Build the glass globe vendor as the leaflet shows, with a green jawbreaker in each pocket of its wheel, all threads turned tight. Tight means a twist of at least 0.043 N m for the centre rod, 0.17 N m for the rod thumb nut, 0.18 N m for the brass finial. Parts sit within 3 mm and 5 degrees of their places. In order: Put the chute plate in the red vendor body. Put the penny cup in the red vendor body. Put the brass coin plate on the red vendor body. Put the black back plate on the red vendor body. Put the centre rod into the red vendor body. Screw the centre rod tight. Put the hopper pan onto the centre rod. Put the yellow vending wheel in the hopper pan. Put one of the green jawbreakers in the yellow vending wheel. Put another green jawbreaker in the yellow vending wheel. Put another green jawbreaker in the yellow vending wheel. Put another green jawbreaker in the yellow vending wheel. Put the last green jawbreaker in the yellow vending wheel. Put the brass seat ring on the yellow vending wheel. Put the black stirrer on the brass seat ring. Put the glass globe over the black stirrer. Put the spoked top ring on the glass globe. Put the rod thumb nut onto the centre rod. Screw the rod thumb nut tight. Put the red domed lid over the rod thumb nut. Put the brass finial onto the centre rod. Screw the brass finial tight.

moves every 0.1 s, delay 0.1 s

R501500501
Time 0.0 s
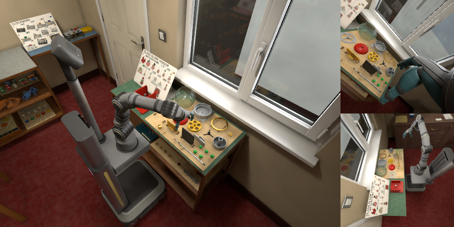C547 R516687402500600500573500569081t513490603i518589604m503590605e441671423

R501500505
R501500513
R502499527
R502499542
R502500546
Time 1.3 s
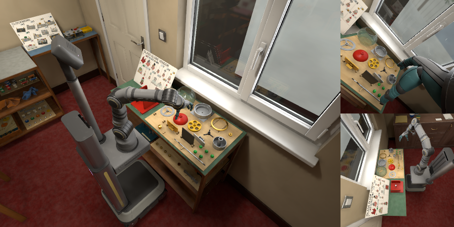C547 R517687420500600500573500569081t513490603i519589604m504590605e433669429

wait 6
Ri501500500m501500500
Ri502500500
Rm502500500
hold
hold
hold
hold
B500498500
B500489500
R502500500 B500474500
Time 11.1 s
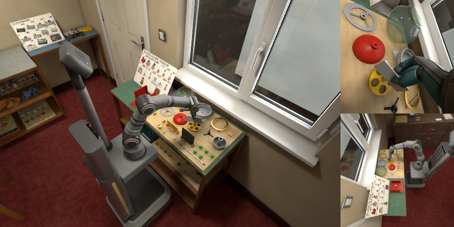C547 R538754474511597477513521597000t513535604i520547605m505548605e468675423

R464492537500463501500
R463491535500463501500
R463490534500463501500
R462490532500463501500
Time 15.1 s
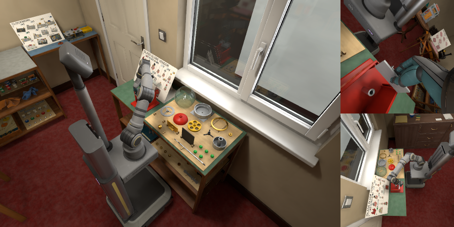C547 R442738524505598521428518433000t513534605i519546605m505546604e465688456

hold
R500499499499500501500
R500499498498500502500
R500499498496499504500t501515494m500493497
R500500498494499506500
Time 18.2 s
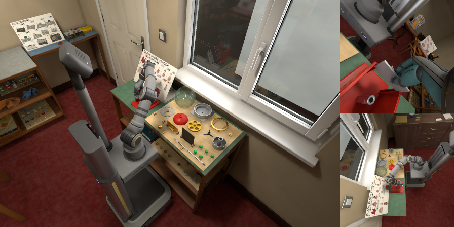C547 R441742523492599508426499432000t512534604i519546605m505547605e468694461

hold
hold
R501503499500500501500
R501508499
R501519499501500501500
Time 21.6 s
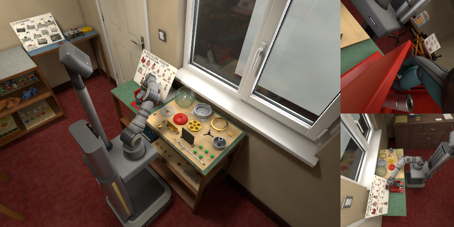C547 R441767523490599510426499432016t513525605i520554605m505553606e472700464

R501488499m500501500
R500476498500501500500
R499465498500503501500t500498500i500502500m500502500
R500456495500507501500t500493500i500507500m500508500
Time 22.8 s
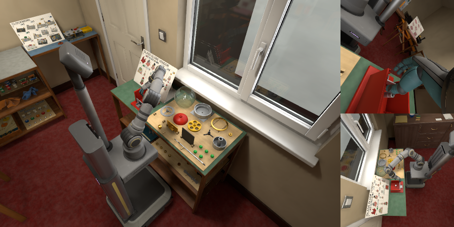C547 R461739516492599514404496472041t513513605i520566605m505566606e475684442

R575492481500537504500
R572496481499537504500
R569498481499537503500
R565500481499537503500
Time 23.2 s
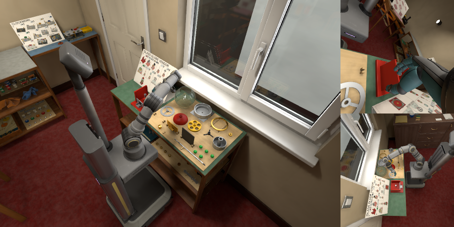C547 R485737510494598516401492512041t513513605i520566605m505566606e478682433

R561501481500537503500
R558503481500537503500
R556504481500537503500
R553505482500537503500
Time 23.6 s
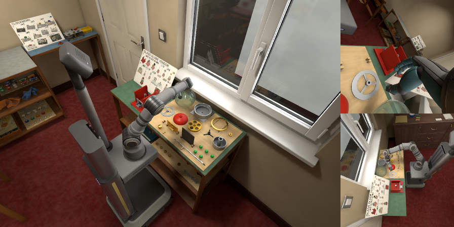C547 R504737504497598518415488551041t513513605i520566605m505566606e479681426

R551505481500537503500
R548505481500537503500
R546505480499537503500
R543506480499537503500
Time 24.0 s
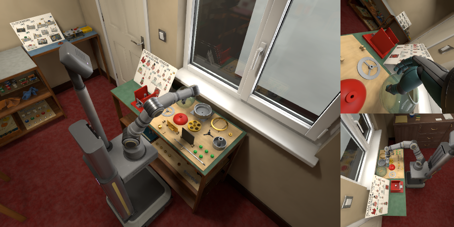C547 R520739498501598518442486580041t513513605i520566605m505566606e478680422

R542506480500537503500
R540507480500537503500
R539507479500537503500
R537506478500538503500
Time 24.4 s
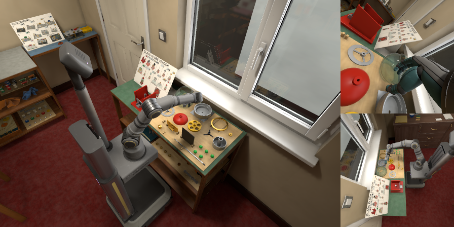C547 R533741492504599516479485597041t513513605i520566605m505566606e476678420

R536506478499538503500
R534506477499537503500
R533506477500537503500
R532506476500537502500
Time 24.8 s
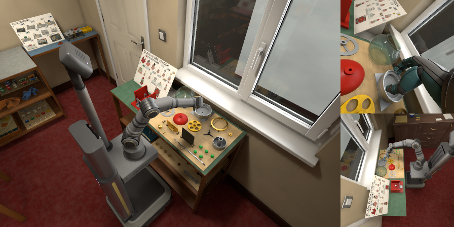C547 R546743484506599513525486596041t513513605i520566605m505566606e473677419

R531506475500537502500
R530505475499537502500
R529505474499537503500
R528505473499537503500
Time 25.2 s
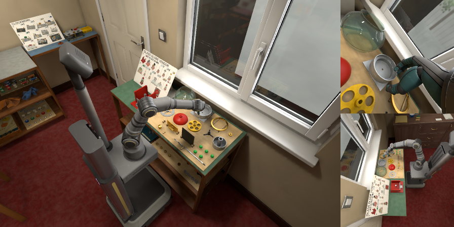C547 R554745477508599510558487581041t513513605i520566605m505566606e470676420

R527505472500537503500
R526504471500537503500
R526504470500537503500
R525503469499537502500
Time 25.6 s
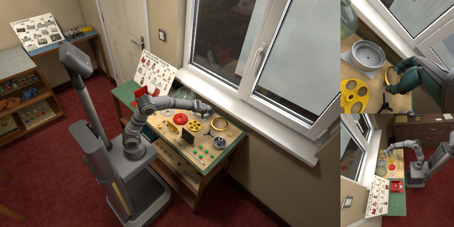C547 R563747468507600507585491551041t513513605i520566605m505566606e470676425

R525503468499538502500
R524502466499538502500
R524501464499538503500
R523500462498537503500
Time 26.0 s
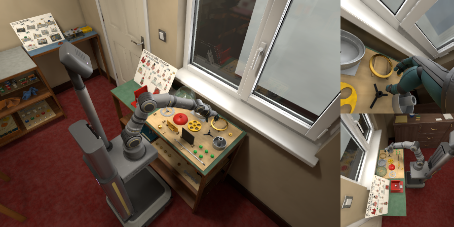C547 R570748457505600504599494513041t513513605i520566605m505566606e471678432

R522499460498537503500
R521498457498538503500
R520497456499537503500
R518498457499535502500
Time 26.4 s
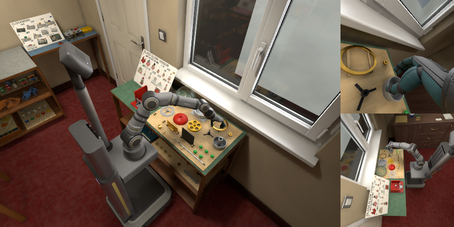C547 R577748444502600501596498472041t513513605i520566605m505566606e476683439

R515501461499530502500
R510505470499522501500
R506507480499514501500
hold
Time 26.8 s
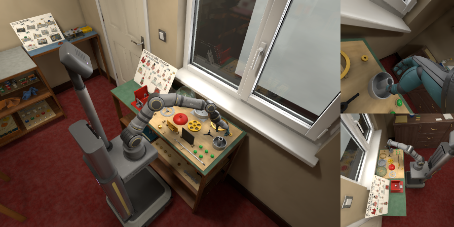C547 R582749432500600500583500444041t513513605i520566605m505566606e481688441

hold
hold
hold
hold
hold
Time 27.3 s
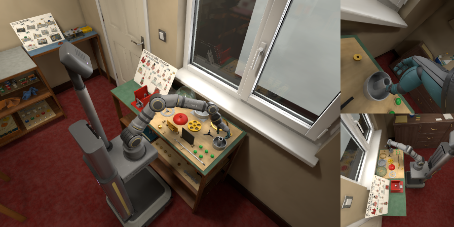C547 R582750431500600500580500441041t513513605i520566605m505566606e482689441

hold
hold
R500500500
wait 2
R500503500
R499507500
R499514499500501500500
R499520499
R499523499
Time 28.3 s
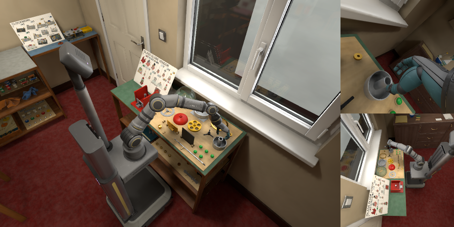C547 R582752431500600500580500440041t513513605i520566605m505566606e482690442

R499524499
R499521499
R500517500
R500511500
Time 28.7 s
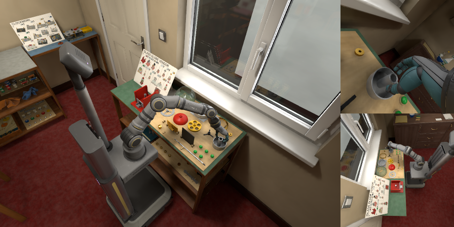C547 R581760430500600500580500440041t513513605i520566605m505566606e483691443

hold
hold
hold
Rt500504500i500497500m500497500
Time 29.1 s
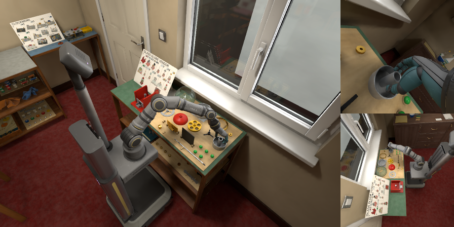C547 R581762430500600500580500440040t513513605i520566605m505566606e484692444

Rt500506500i500495500m500494500
Rt500506500i500495500
Rt500505500i500495500m500494500
Rt500505500i500495500m500494500
Rt500505500i500495500m500494500
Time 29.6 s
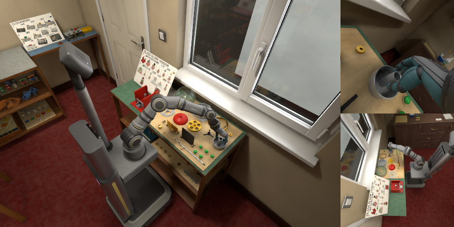C547 R581762430500600500580500440028t513519605i520560605m505559606e484692444

Rt500505500i500495500m500499500
Rt500500499i500495500m500501499
Rt500504499i499498500m500496499
Rt501510498i499496499m500493498
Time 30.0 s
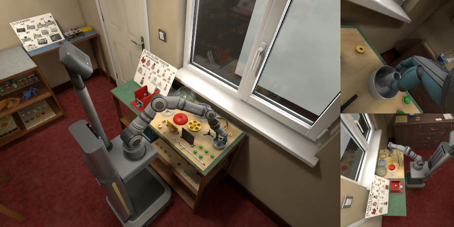C547 R581762430500600500580500440023t513521605i521556606m505557605e484692444

Rt501511497
R500498500t501512497i499495498m500494498
R500494500t501513497
R500486501t501512497
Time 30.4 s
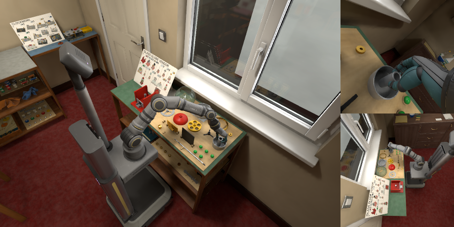C547 R581762430500600500580500440021t513523605i520556605m506556605e484692443

R498477502
R493467507m499493498
R488459513t501513496i499494498
R482453519t501514496i499493498m500492497
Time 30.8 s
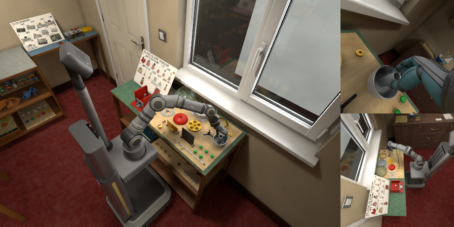C547 R579751433500600500580500440020t513523604i520556605m505556606e480688443

R479452522t501516495i499492498
R481459519m500491496
R485469515
R492481509
